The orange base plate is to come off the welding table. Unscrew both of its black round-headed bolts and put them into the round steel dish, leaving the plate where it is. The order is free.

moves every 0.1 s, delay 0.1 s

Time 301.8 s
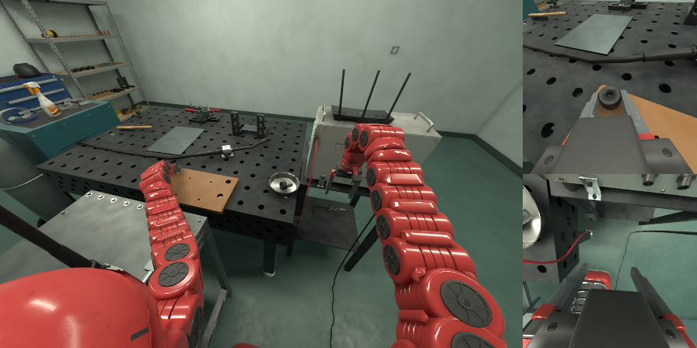C541 R579634374500600500597500475080e574565325 L384647434475557578595500530040e426609337

L501498496500472500500e541483520
R498498498 L501498495499479500510
L502498496499493500509
R500497496 L502498497499507500500e494499497
L500495498501519500500
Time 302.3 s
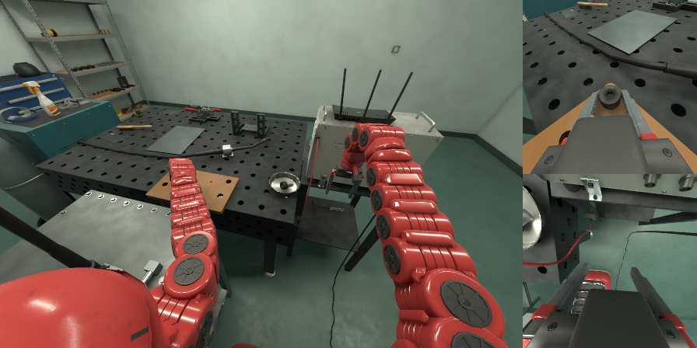C541 R579634373500600500597500475080e574565323 L385647433449557564579500562048e442603343

L500496499501528500500e463513479
L500497500501534500500
R499499498 L502499500500538500500
L504498500501536500500
L505498499501531499482
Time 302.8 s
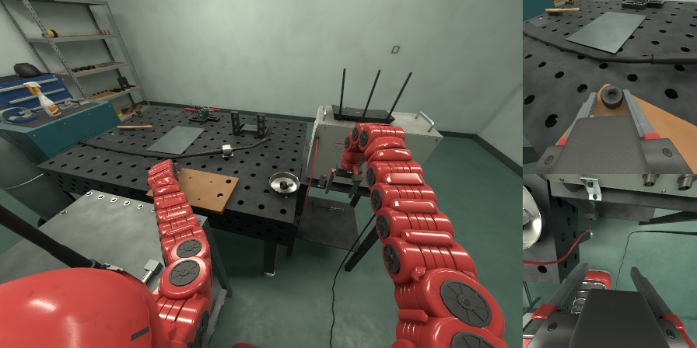C541 R579634373500600500597500475080e574565324 L384647433473558577595500532048e427608336

R501500498 L504497498502517499500
L502496498501501499500
R500499498 L502499497500484500500
R501499498 L500499498500471500500
R501498497 L498499497500466500500e562481521
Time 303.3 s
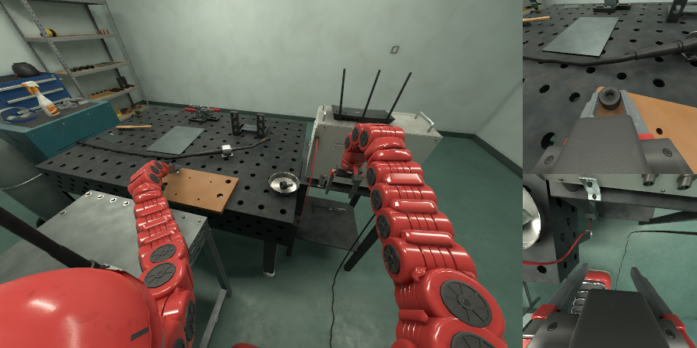C541 R579634373500600500597500475080e575565323 L385646433488557581599500514039e418610333

L498499496500465500500e563468526
L500499496500468500500e553473524
L501499495499473500500e537489519
L502499495499481500510
L502499496500495500509
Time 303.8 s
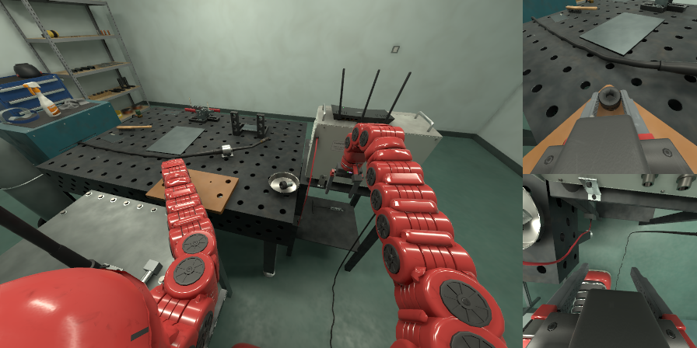C541 R579634373500600500597500475080e574565323 L384646433454556568583500556039e439602342

R501498495 L502497498501509500500e493497496
R501499497 L500497498500522500500
L500497499500530500500
R499499499 L499497500500536500500
L502499500501538500500
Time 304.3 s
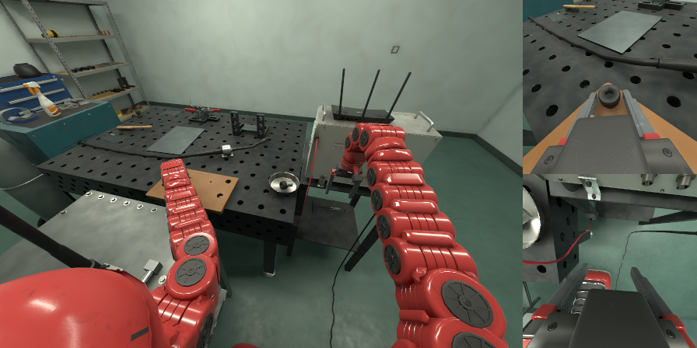C541 R579634373500600500597500475080e574565324 L384646433461557572588500548048e436604340

R500499497 L505498500501536499500
L505497498502529499500
L504495498502520499500
L503496498
R501499498
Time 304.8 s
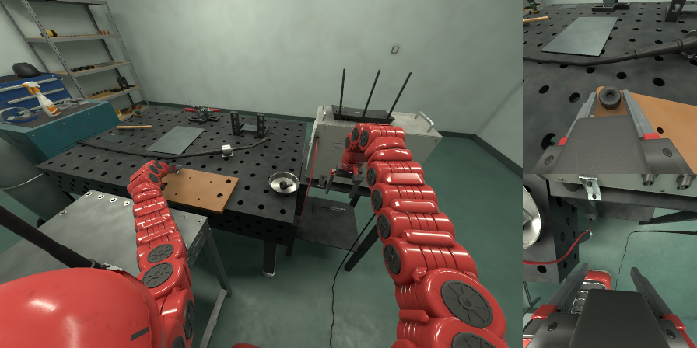C541 R579634373500600500597500475080e574565324 L385646433493557582600500508048e414609333

R501499498
hold
L502498499500500500482
R500499498 L502498499500496500500
L501499499500489500500
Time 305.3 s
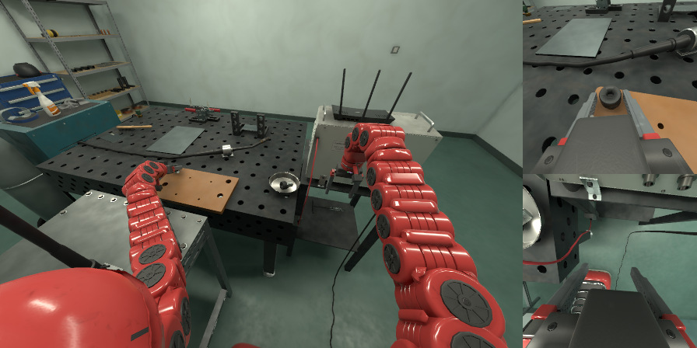C541 R579634373500600500597500475080e574565324 L385646433497556582600500504045e412609333

L500499499500480500500e537504507
L499499499500471500500
L499499499500466500500e564481521
R500500499 L499499498500465500500e565470525
L500499497499468500500e554472525
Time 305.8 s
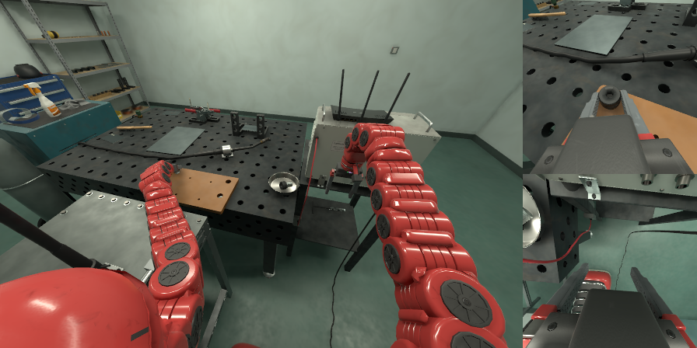C541 R579634374500600500597500475080e574565325 L384647434475557579595499531039e426609337

L501499497499472500500
L502499496499479500510
L502499497499492500509
R500498496 L502500497499507500500e494500497
Re499505502 L500497498500520500500
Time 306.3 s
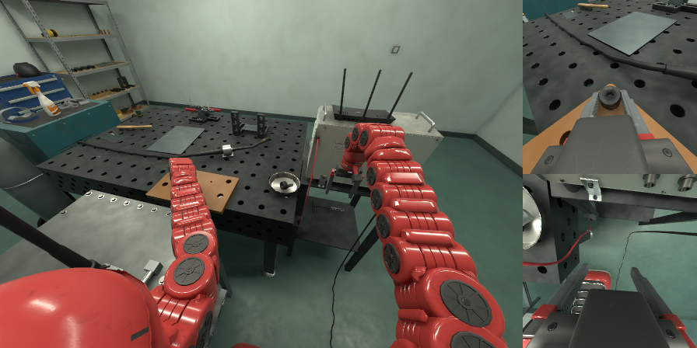C541 R579634373500600500597500475080e574565324 L385647433449557564578500562046e442603343

L500496498500528500500e463512481
R500499498 L499496500501534500500e446522477
R500500498 L502499500501538500500e435525478
L504498501501537500500
R500499498 L505497499501531499482
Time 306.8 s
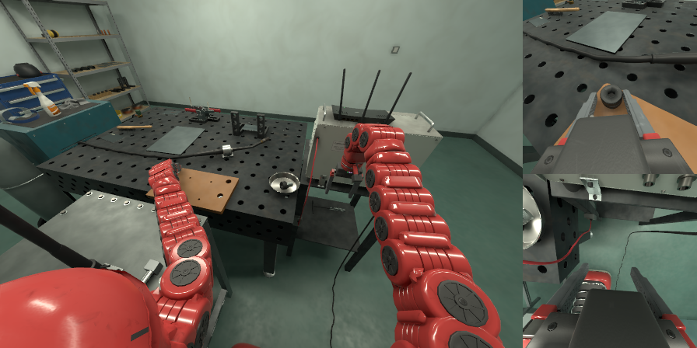C541 R579634373500600500597500475080e574567324 L384647433473558577595501533048e428607337

L504496498501517499500
L502497497501500499500
R500500498 L501499498500484499500
L501499498500472500500
L499499497500466500500e562480521
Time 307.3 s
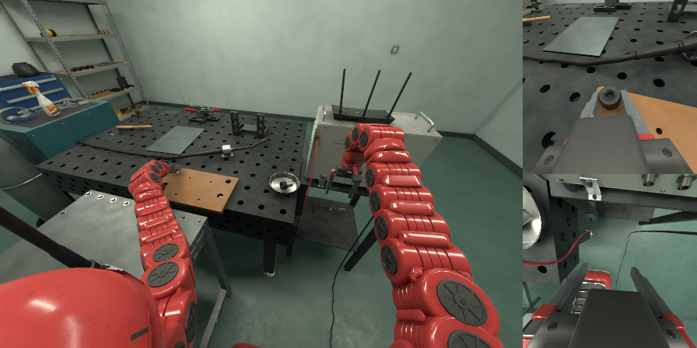C541 R579634373500600500597500475080e575566324 L385646433488557581599500515039e419610333

L498499496500465500500e561470525
L501499496500468500500e551478523
L502499496500473500500e536494518
L502499496500481500510
L502499497500495500509
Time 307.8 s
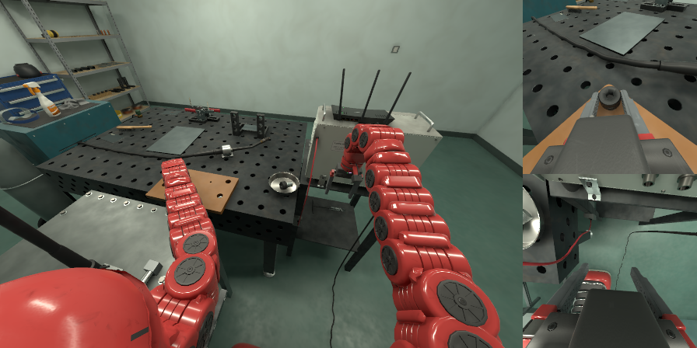C541 R579635373500600500597500475080e574567324 L384646433454557568583500556039e439602342

R501498497 L502497499500510500500
L501498498500521500500e481488490
R499499498 L500497498500527500500e469499484
L499497499501531500500e454517481
L500497500501535500500
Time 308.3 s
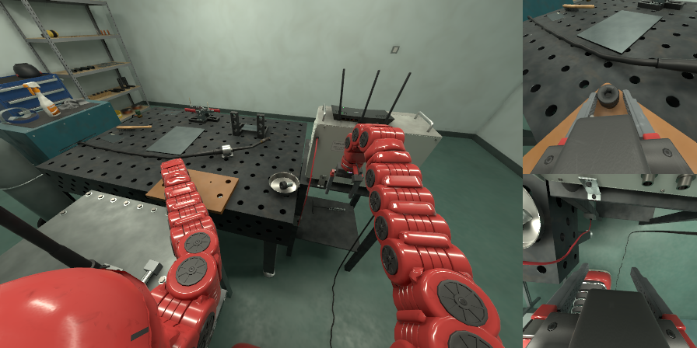C541 R579634373500600500597500475080e574566324 L385647433461558572588500548048e437601341

L504497501501535500500
L505499499501532499482
R501499498 L505497499501519499500
L503497498501502499500
L502497498501485500500
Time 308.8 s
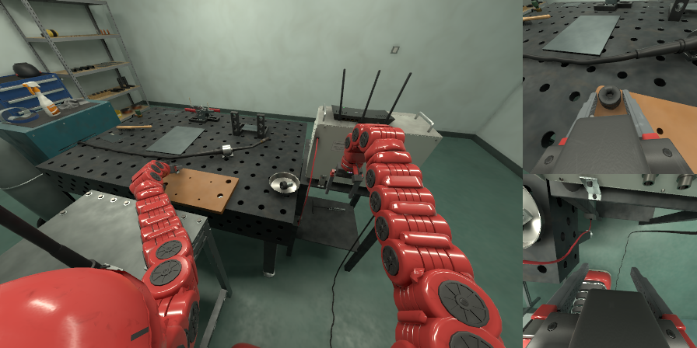C541 R579634373500600500597500475080e575566324 L385647433492557582600500510040e417608334

R501499498 L501496498501472500500
R501499497 L498496497501467500500e561472522
L498497496500467500500e557463527
L502497496500471500500e546479519
L502497495499474500500e533502514
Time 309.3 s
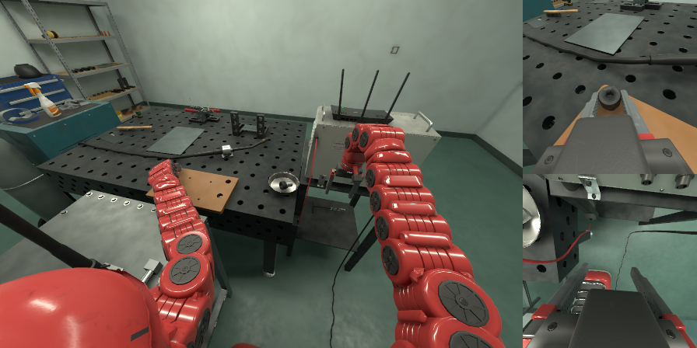C541 R579634374500600500597500475080e573566324 L384647434466557575591500541039e432601341

R499497497 L502497495500478500510e522514512
L502497496500491500509e508508507
L503497497500505500500e496496500
R501500497 L502496499500517500500e485479494
R499500499 L501498499500523500500
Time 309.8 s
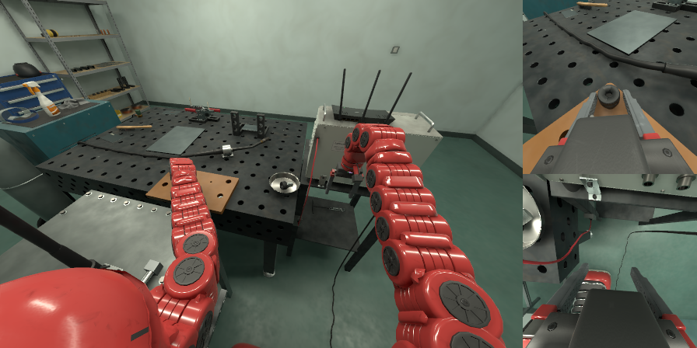C541 R579634373500600500597500475080e575566324 L385646433451557565580500560048e441602343

L498499498500526500500e468495488
L499497499501530500500e456515482
L501496500501534500500
L504497500501533500500
R500499498 L506499499501529500500
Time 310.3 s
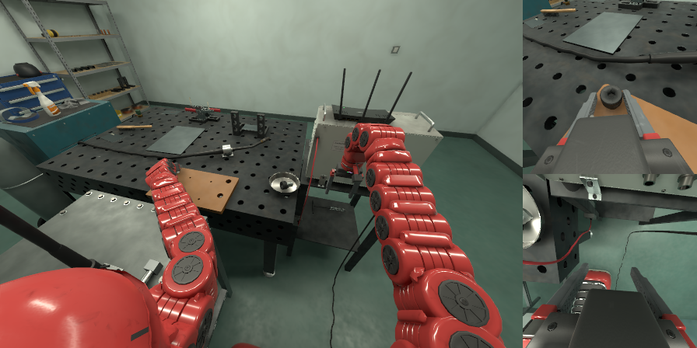C541 R579634373500600500597500475080e574566324 L384646433475557578595500530048e429601338

L506499498501520500500
L504498497501512500500
R501499498
hold
L502499498
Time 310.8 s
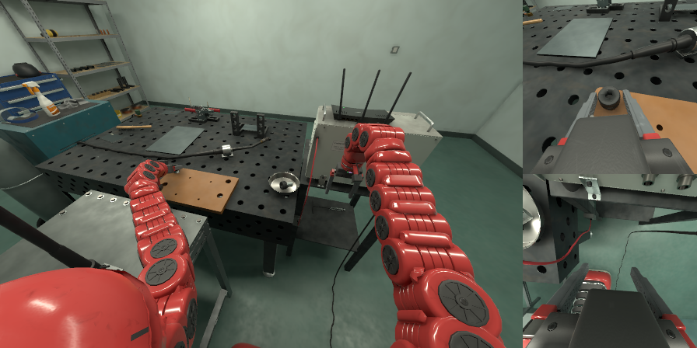C541 R579634373500600500597500475080e574566324 L385646433496557582600501504048e415606334

hold
R500499498
hold
hold
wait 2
L501499499500493500482
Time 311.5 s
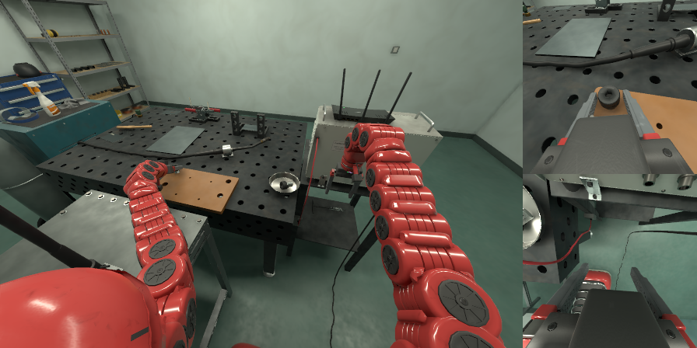C541 R579634373500600500597500475080e574566324 L386646433497557582600500503048e414606334

L500499499500486500500e529497505
L500499499500475500500
L500498498500468500500e561477518
R501499498 L500498498500468500500e557468522
L500498497500473500500e544467520
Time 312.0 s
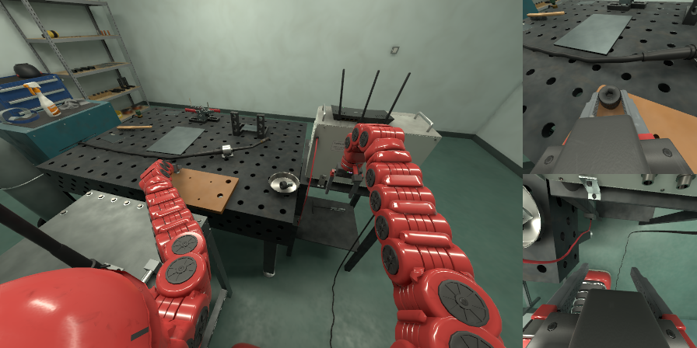C541 R579634374500600500597500475080e574566325 L384647434476557578595500530039e425604338

L501498497500478500500
L501497498500481500500
L502498498500481500500
L502498498500483500510
L502498499501493500509
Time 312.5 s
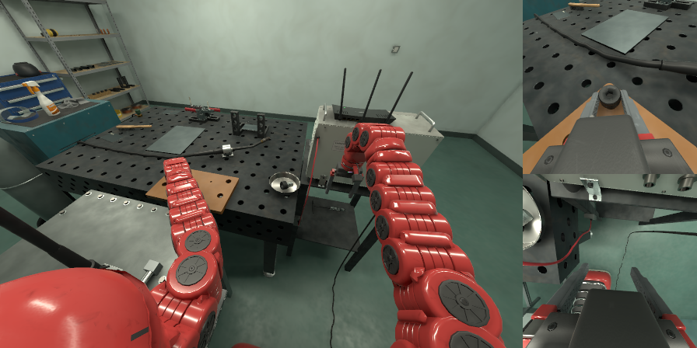C541 R579634373500600500597500475080e575566323 L385646432453558566582500558039e441598342

R501499496 L501498499501506500500e492503497
L498496498502518500500e478508486
R499500498 L499497499501526500500e464518478
L500498500501531501500e451527478
L502499501501536500500
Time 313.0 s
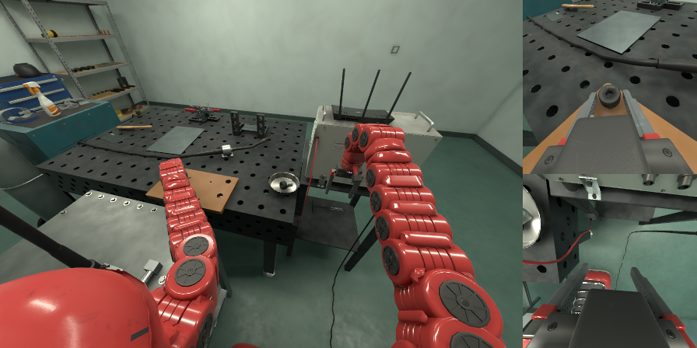C541 R579634373500600500597500475080e574566324 L384646433461558572588500547048e437604340

L505498500501536500500
R501499498 L504497499502533499500
L504497498502522499482
L502495498502506499500
R500499498 L502498498500489500500
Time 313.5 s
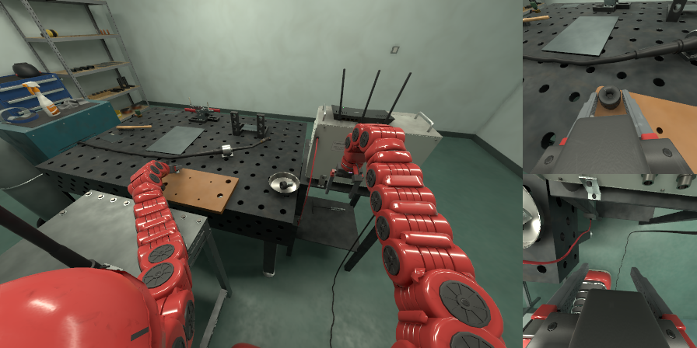C541 R579634373500600500597500475080e575566324 L385647433492557582600500509040e416610334

R501499498 L502498498500474500500
R501499497 L500498498500466500500
L499498497500464500500e565473526
R500500500 L500498497500466500500e558470527
L502498496500471500500
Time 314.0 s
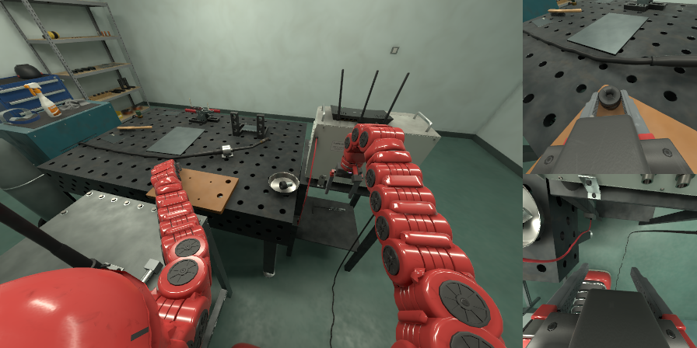C541 R579634374500600500597500475080e573566325 L384647435464557574590500544040e430607339

L502498496500479500510
R499497497 L502498496500494500509e509499506
L502498497499508499500e491503496
L501497498500521500500e477505486
L501497499500530500500e460512480
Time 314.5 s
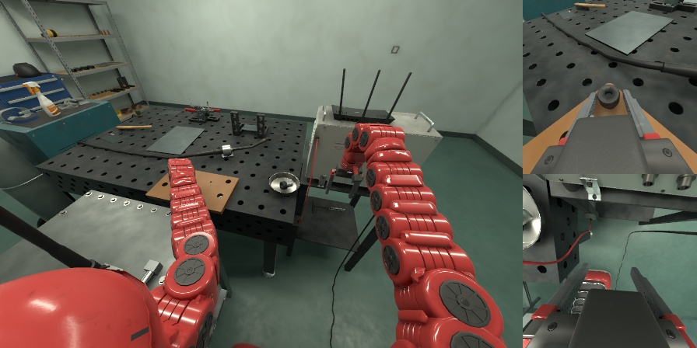C541 R579634373500600500597500475080e574566324 L385647433451557566580500560048e441603343

R500499498 L501498500501535500500
L502498500501538500500
R500499498 L504498500501536499500
L504498499501529499482
L502496498502513499500
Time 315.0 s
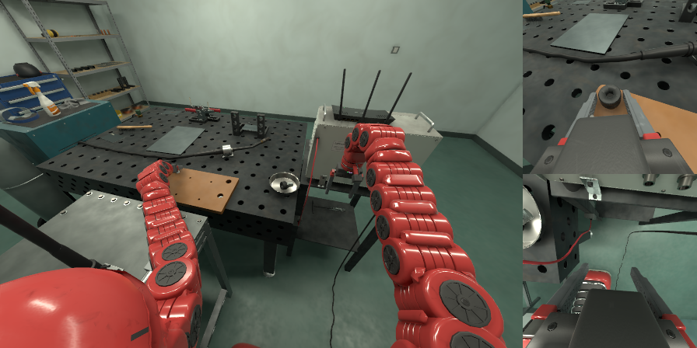C541 R579634373500600500597500475080e574566324 L385647433486558580599500517048e422610335

L502496498501497499500
R501499498 L502499498500481499500
R501499498 L500497497500470500500
L499496497500465500500e565476522
R500500498 L499496496500464500500e564466528
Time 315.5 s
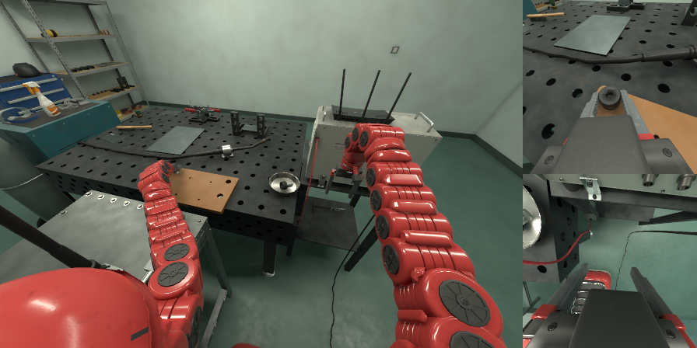C541 R579634374500600500597500475080e574566324 L385646433476557579596500529039e423610335

R500499498 L501495497499467500500e553467529
L502494496500472500500e537485524
L502493497500480500500
L501493497501488500500
R501499497
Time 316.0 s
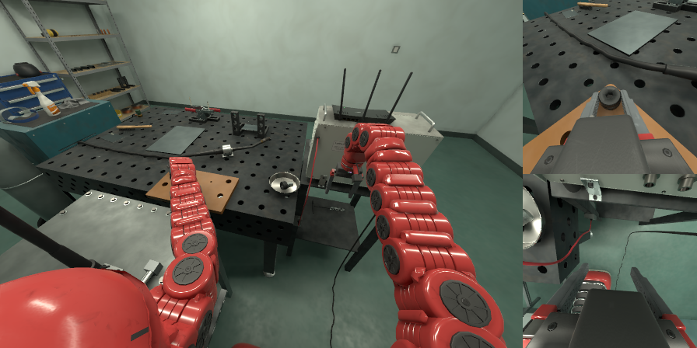C541 R579634373500600500597500475080e575565323 L385646433448557563577500563039e442602343

R501499497
L501496497
hold
R500499497 L501497498
L501493498
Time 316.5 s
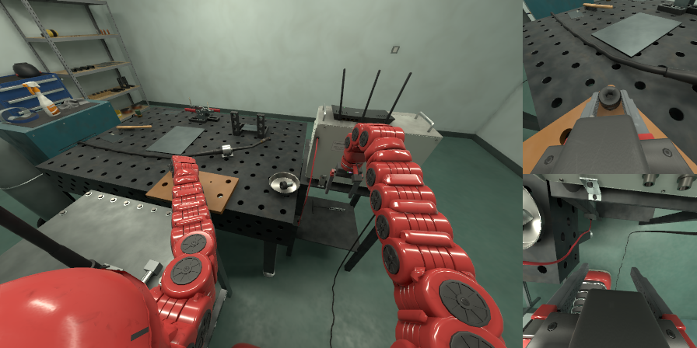C541 R579634373500600500597500475080e574565324 L385645433446557562576500565039e442603344

R501499497 L501488498
L502481497
L504476497
L511473497500499499500
L522472497501499496500
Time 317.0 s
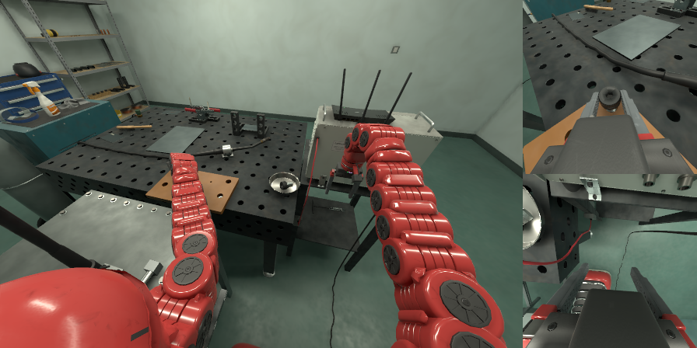C541 R579634373500600500597500475080e574566323 L385641432446557562576500565039e443601344

L538473494502498490500
L553477492504497484500
L565480490504495479500
L574483490503494477500
L578485490502494476500
